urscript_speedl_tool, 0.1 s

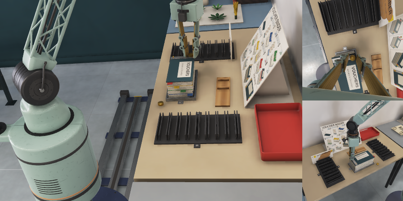R 69 818 1571, 0 100 0, 89 0 -46, 33. Camera 942, -8 56 83, 99 13 0

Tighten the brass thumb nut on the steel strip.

speedl(in_tool([0.000, 0.000, 0.000, 0.00, 0.00, -1.54]), a=5)
rq_move(207)
